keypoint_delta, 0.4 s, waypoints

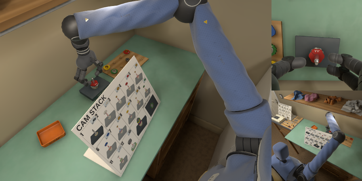R -260 649 661, 1 100 0, -60 0 -80, 47, tips 0 -35 158, 15 34 160, -15 34 160. Base. Camera 738, -3 75 66, 100 3 0

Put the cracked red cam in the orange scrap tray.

R500532500503500504497500496t500500500i500499500m500499500 B500500500
